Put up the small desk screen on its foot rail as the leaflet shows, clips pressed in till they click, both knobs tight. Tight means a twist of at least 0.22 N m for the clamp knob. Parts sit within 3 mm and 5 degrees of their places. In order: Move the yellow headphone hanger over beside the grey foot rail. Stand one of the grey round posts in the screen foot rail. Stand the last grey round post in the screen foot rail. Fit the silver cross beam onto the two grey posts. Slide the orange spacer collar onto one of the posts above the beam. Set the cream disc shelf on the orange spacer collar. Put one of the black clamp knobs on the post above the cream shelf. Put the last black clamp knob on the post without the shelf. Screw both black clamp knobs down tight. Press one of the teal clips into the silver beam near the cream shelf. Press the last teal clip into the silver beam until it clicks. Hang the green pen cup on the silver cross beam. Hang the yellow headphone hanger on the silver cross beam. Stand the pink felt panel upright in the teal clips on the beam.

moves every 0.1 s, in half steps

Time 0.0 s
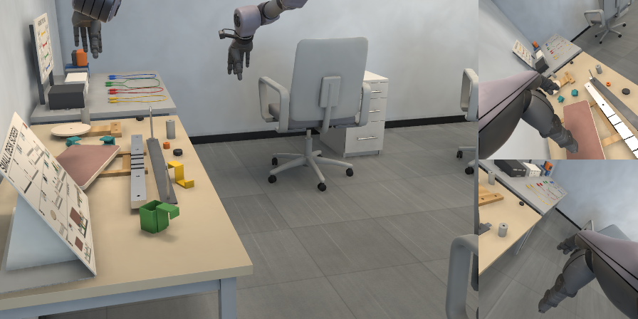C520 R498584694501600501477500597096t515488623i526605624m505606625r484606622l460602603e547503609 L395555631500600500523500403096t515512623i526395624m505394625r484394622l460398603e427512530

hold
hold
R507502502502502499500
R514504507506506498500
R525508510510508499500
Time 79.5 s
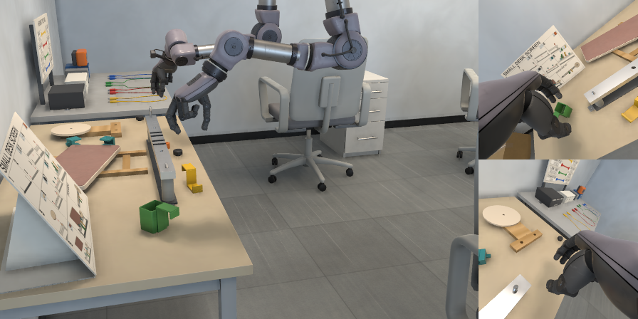C520 R425605721487599493458500591043t515518624i523575626m505576626r489540566l473538559e524554708 L471591555500600500597500523053t515487624i524420625m505419626r489460566l473463560e571550585

R500500531501536498500 L517488485
R499500521501524498500 L512492491
R501500510501512498500 L507494494
R501500504500504500500
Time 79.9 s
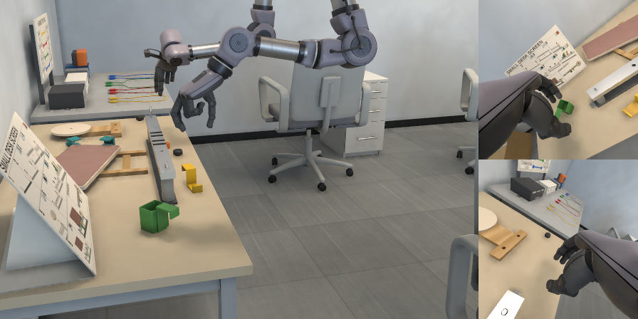C520 R425605726487599497476500597043t515518624i523575626m505576626r489540566l473538559e520554709 L474589553500600500597500523053t515487624i524420625m505419626r489460566l473463560e575548580

R498500501500502500500
hold
R500500500
B500503500
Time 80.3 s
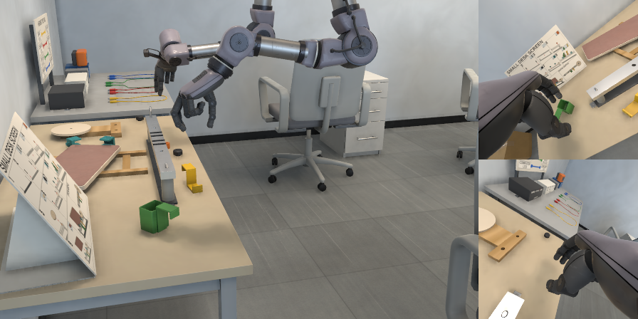C520 R425605726487599497477500597043t515518624i523575626m505576626r489540566l473538559e519554709 L474589552500600500597500523053t515487624i524420625m505419626r489460566l473463560e575548580

B500513500
L499500498 B500529500
B500544500
B500554500
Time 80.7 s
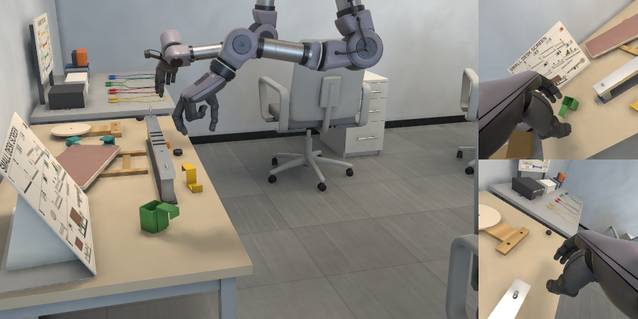C520 R428605716487599497477500597043t515518624i523575626m505576626r489540566l473538559e522554699 L476589543501600500597500523053t515487624i524420625m505419626r489460566l473463560e577548570

B500558500
B500557500
B500550500
B500538500
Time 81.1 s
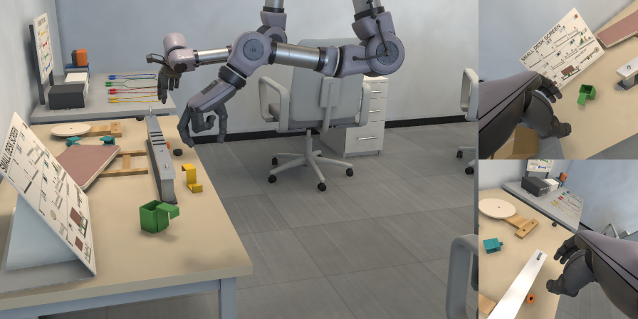C520 R434606692487599497477500597043t515518624i523575626m505576626r489540566l473538559e527554676 L482589519501600500597500523053t515487624i524420625m505419626r489460566l473463560e583548547

B500522500
hold
hold
hold
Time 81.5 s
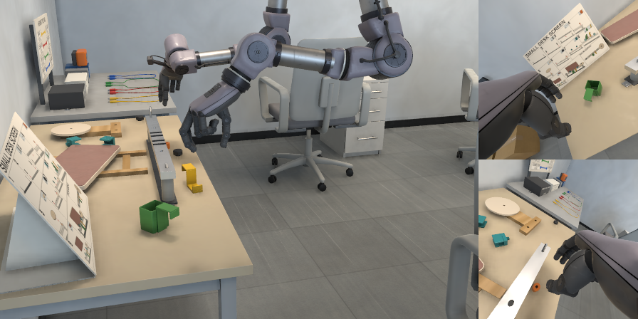C520 R435605688487599497477500597043t515518624i523575626m505576626r489540566l473538559e529554670 L483589514500600500597500523053t515487624i524420625m505419626r489460566l473463560e584548541

hold
hold
hold
hold
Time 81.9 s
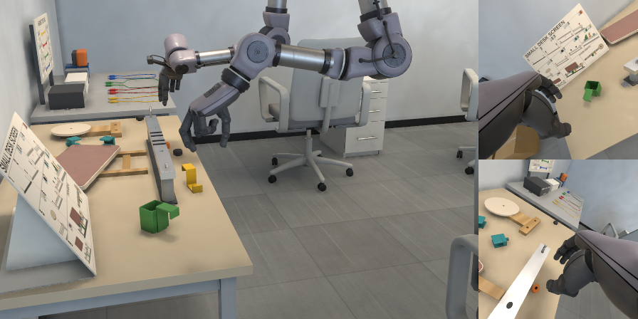C520 R435605688487599497477500597043t515518624i523575626m505576626r489540566l473538559e529554671 L483589514500600500597500523053t515487624i524420625m505419626r489460566l473463560e584548542

R500512500
R501528498
R501552498
R501574496
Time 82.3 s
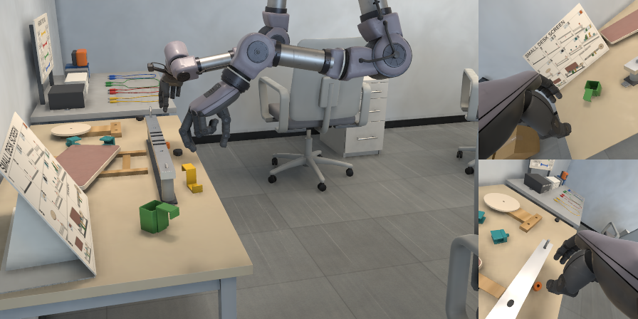C520 R435613687487599497477500597043t515518624i523575626m505576626r489540566l473538559e528554670 L483589514500600500597500523053t515487624i524420625m505419626r489460566l473463560e584548542

R501596496
R501608498499500502500
R502602499
R501592502
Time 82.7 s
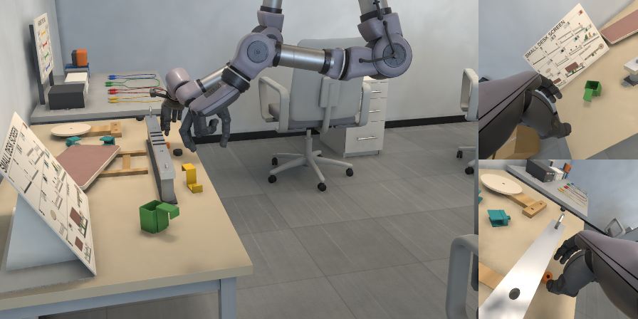C520 R435635687487599496477500597043t515518624i523575626m505576626r489540566l473538559e523553668 L483589514501600500597500523053t515487624i524420625m505419626r489460566l473463560e584548542

R500570500
R500546500
R500528500
R500516500
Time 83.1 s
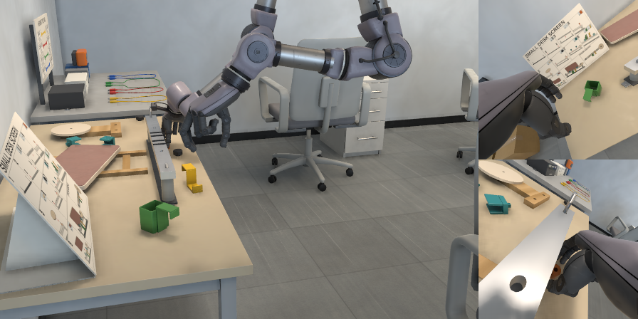C520 R435644687486599496477500597043t515518624i523575626m505576626r489540566l473538559e516552667 L483589514500600500597500523053t515487624i524420625m505419626r489460566l473463560e584548542

hold
hold
hold
R501504502502500499500t500504500i500495500m500496500
R501506502t500505500i499494500m500494500
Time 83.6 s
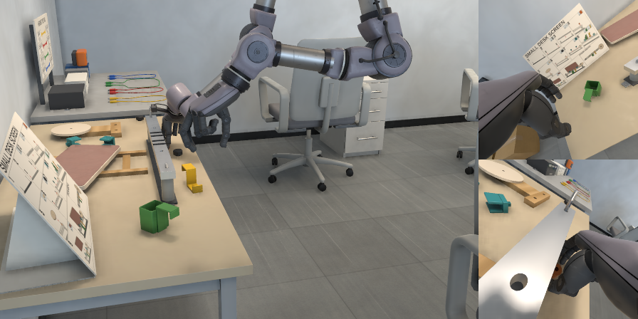C520 R435645687486599497477500597041t515519624i523574626m505575626r489540566l473538559e515552667 L483589514500600500597500523053t515487624i524420625m505419626r489460566l473463560e584548542

R500504500t500505500i499494500m500494500
Rt500504500i499494500m500494500
Rt500504500i499494500m500494500
Rt500504500i499494500m500494500
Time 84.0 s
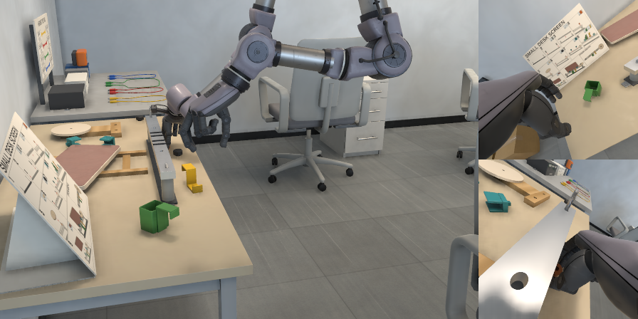C520 R435645687486599497477500597025t515525625i522565626m505566626r489540566l473538559e514552666 L483589514500600500597500523053t515487624i524420625m505419626r489460566l473463560e584548542

Rt500505500i499493500m500494500
Rt500505500i499493500m500494500
Rt500502500m500494500
Rt500500499i500499499m500494500
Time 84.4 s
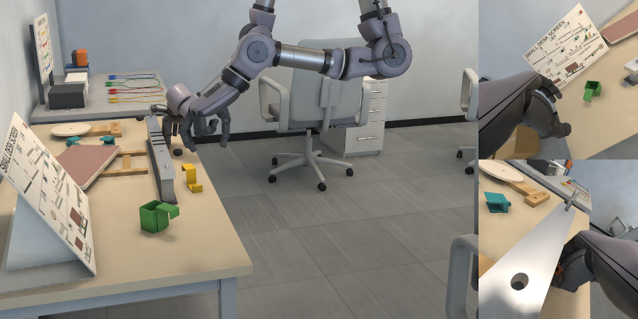C520 R435645687486599497477500597018t515527625i522560627m505559626r489540566l473538559e514552666 L483589514500600500597500523053t515487624i524420625m505419626r489460566l473463560e584548542

Rt500503499i500497498m500498499
Rt501510498i499493498m500498498r500500499
Rt501515497i499491498m500497498r500500497l500500497
R500490500m500496498
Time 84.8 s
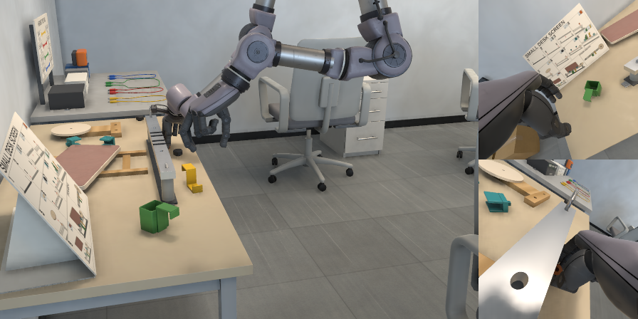C520 R435645687486599497477500597016t514528625i522560626m505558625r489540564l473538558e514552666 L483589514500600500597500523053t515487624i524420625m505419626r489460566l473463560e584548542

R500478500r500500497
R500460500t502513497m500495498r500500497l500500498
R500440500i499491497r500500497l500500498
R500418500t502514497i499490497r500500497l500500498
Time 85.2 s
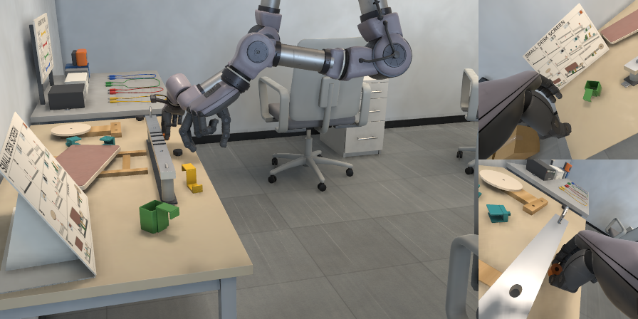C520 R435637687486599497477500597016t514528625i522560626m505558625r489540561l473538555e520553668 L483589514500600500597500523053t515487624i524420625m505419626r489460566l473463560e584548541

R498404501t502516496m500494498r500501497l500501498
R495394503t503517495i499489496m500494497l500501498
R490396509r500501497l500501498
R479410522r500501498l500501498
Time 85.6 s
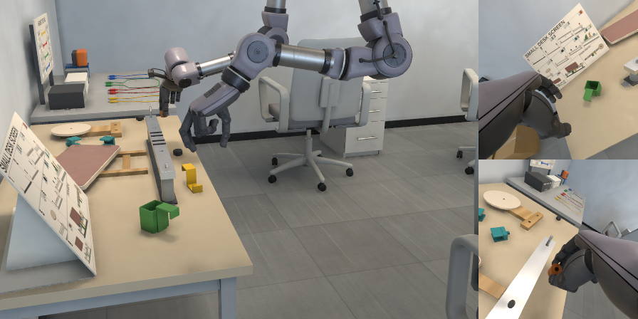C520 R434616688486599497477500597015t515528625i522559626m505558625r488541558l473539553e527554670 L483589514501600500597500523053t515487624i524420625m505419626r489460566l473463560e584548541

R465430534
R454456547
R450478553r500501499l500501499
R453496550
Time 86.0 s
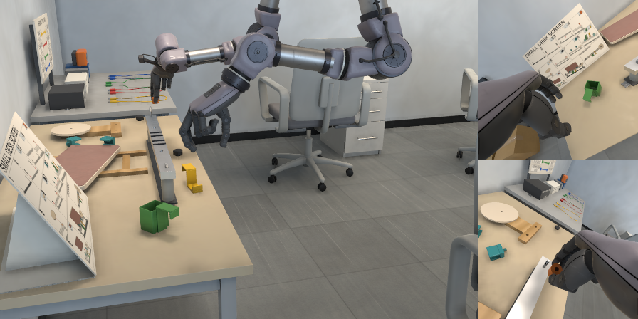C520 R424606698486599497477500597015t515528625i522559626m505558625r488542556l472540551e520552677 L483589514500600500597500523053t515487624i524420625m505419626r489460566l473463560e584548541

R461504541
R474508527
R488508516
hold
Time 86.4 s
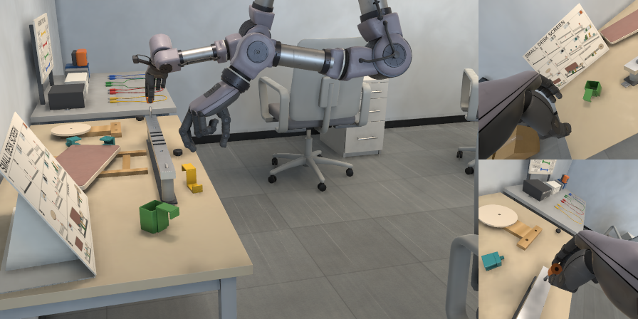C520 R420607703487599497477500597015t515528625i522560626m505558625r488543556l472540551e514551681 L483589514500600500597500523053t515487624i524420625m505419626r489460566l473463560e584548542

R498502501
hold
hold
hold
R500504500
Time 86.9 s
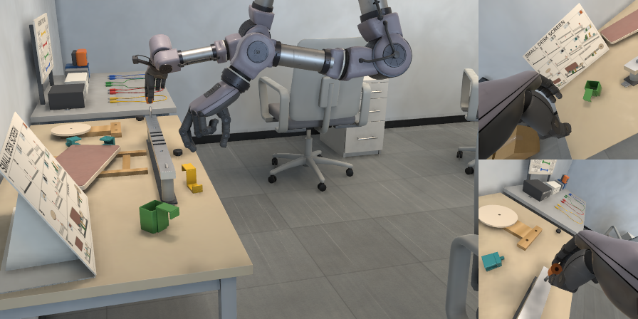C520 R419607703486599497477500597015t515528625i522560626m505558625r488543556l472540551e514551681 L483589514500600500597500523053t515487624i524420625m505419626r489460566l473463560e584548542

R501510502499500502500
R501514502499500504500
R502518501499500504500
R500516500
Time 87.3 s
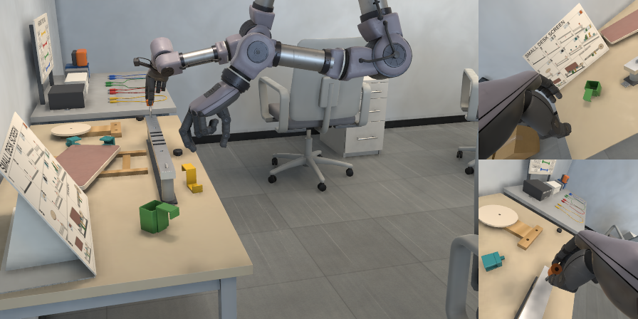C520 R420610704484599496477500597015t515528625i522560626m505558625r488543556l472540550e514551681 L483589514501600500597500523053t515487624i524420625m505419626r489460566l473463560e584548542

R500514500
R500510500
R500506500
hold
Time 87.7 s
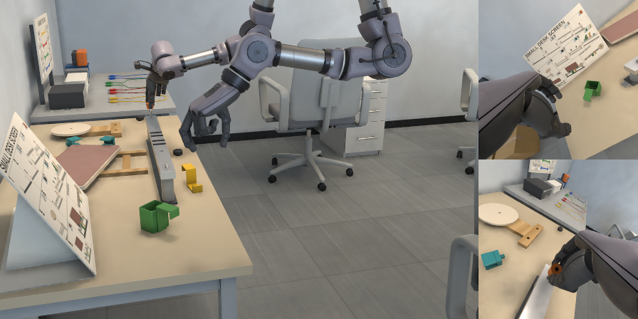C520 R420612704484599496477500597015t515528625i522560626m505558625r488543556l472540550e514551681 L483589514501600500597500523053t515487624i524420625m505419626r489460566l473463560e584548542

hold
hold
R500508500
R500516500
R500524500
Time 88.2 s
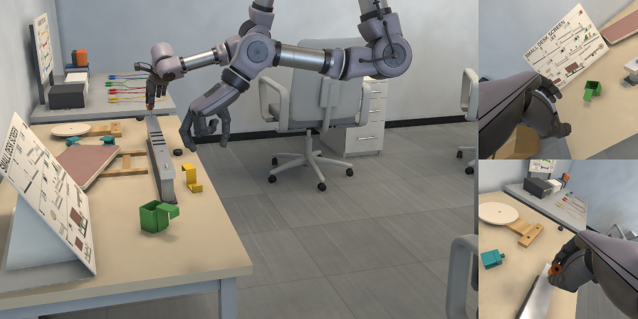C520 R419614704484599496477500597015t515528625i522559626m505558625r488543556l472540550e514551680 L483589514500600500597500523053t515487624i524420625m505419626r489460566l473463560e584548542

R500530500
R500532500
R499526498
R500514500
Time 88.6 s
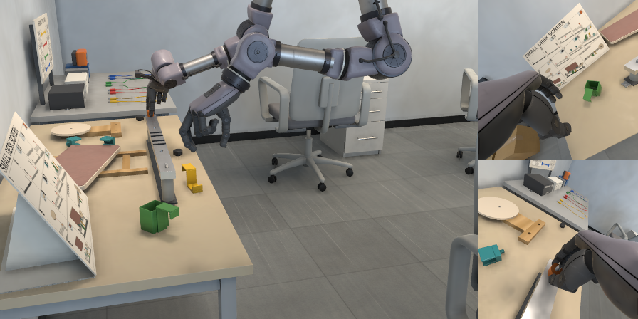C520 R419620704484599496477500597015t515528625i522559626m505558625r488543556l472540550e512550679 L483589514500600500597500523053t515487624i524420625m505419626r489460566l473463560e584548542

R500508500
hold
hold
R500500500t501513497i499492498m500496499
Rt500504499i500497499m500499499
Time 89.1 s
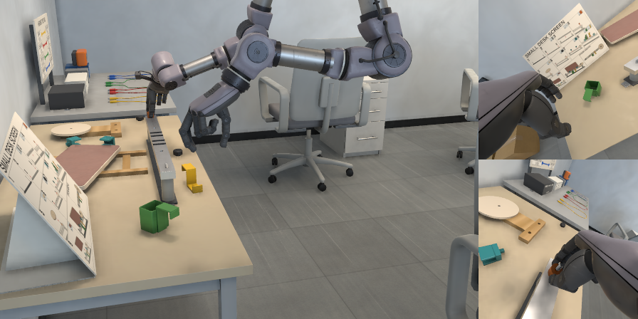C520 R419621704484599496477500597016t514528625i522560626m505558625r488543556l472540550e512550679 L483589514500600500597500523053t515487624i524420625m505419626r489460566l473463560e584548542

R500498500t500499500i500500499m500500499
Ri500501500m500501500
R500500500t501500500i500501500m500501500
Rt500499500i500501500m500501500
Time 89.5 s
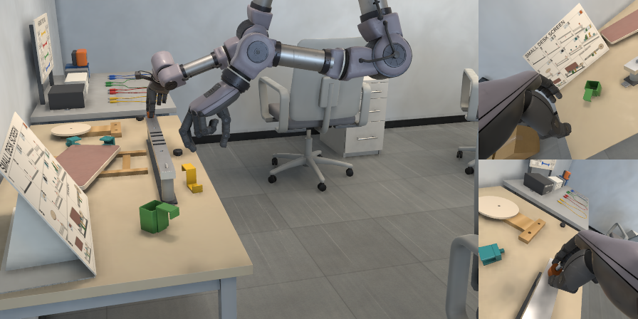C520 R420621704484599496477500597019t515526625i522562626m505560625r488543556l472540550e512550679 L483589514500600500597500523053t515487624i524420625m505419626r489460566l473463560e584548542

Rt500497500i500503500m500503500
Rt500494499i501508499m500508500r500499503l500499502
Rt500493499i501511499m500511500r500499505l500499504
Rt501494500m500510500r500499505l500499505
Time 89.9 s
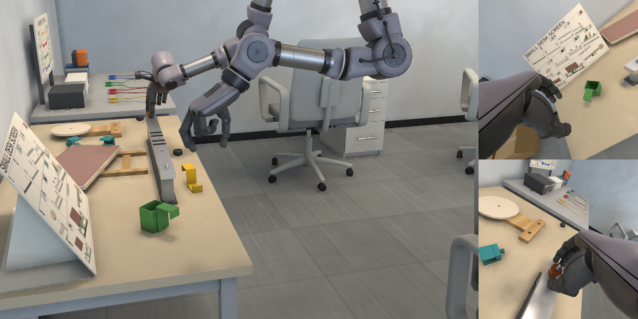C520 R419621704484599496477500597035t514520624i523571625m505569625r488542559l472539553e512550679 L483589514500600500597500523053t515487624i524420625m505419626r489460566l473463560e584548542

Rt500497500r500499506l500499505
Rt500501500m500503500r500499505l500499504
R500494500t500499500i500503500m500503500r500499504l500499503 L498498501
R500486500t500499500i500502500l500499502 L496492499
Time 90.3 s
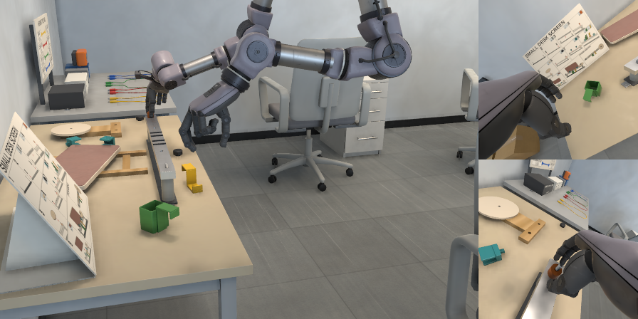C520 R420620704484599496477500597041t515519624i523575625m505574625r489540565l473538558e512550679 L483589514501600500597500523053t515487624i524420625m505419626r489460566l473463560e584548542

R498470501498500501500t500499500 L493482498
R496452501496502499500 L489470497
R490430501491506498500 L482456496
R480410501483510498500 L476444494
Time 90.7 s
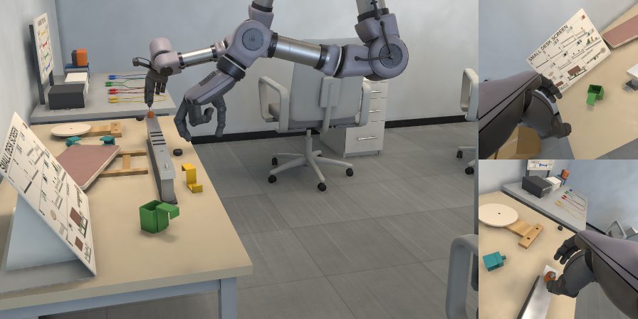C520 R418608704484598492479504598042t515518624i523575625m505575625r489540566l473537559e513550682 L480582513500600500597500524053t515487624i524420625m505419626r489460566l473463560e581548539

R468400502474514496500 L471432491
R455394503466518497500 L467422492
R447392504457522495500 L463414491
R445392504451526494500 L463412491
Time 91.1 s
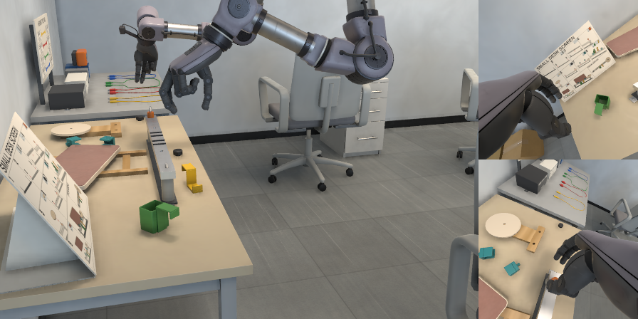C520 R411589703483595473491526596042t515518624i523575625m505575625r489540566l473537559e503545691 L474567512500600500597500523053t515487624i524420625m505419626r489460566l473463560e572549533

R443394505451526494500 L464414491500500500500
R443394505451526494500 L465414493
R445398504451526494500 L466420490
R446402506451526494500 L469428492
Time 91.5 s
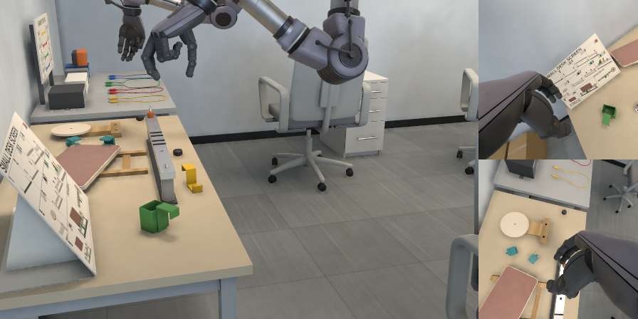C520 R398565703477578442512561578042t515518624i523575625m505575625r489540566l473537559e488533702 L466547510500600500597500523053t515487624i524420625m505419626r489460566l473463560e556547527

R453412504455524495500 L475438492
R462426504464518495500 L481450497
R471446501472514497500 L487464497
R480464501483510498500 L491478496
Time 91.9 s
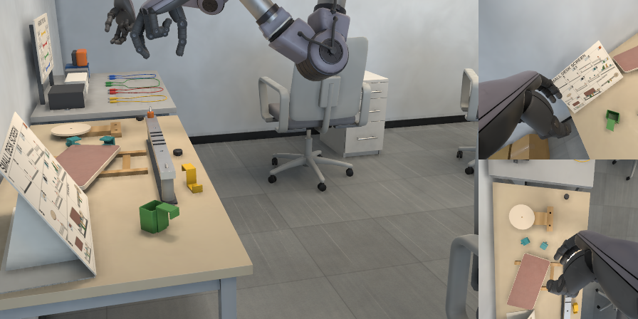C520 R390550703471563428522577559042t515518624i523575625m505575625r489540566l473537559e478521708 L462538509500600500597500523053t515487624i524420625m505419626r489460566l473463560e545545524

R490482501491506498500 L495488497
R498494501496502499500
hold
hold
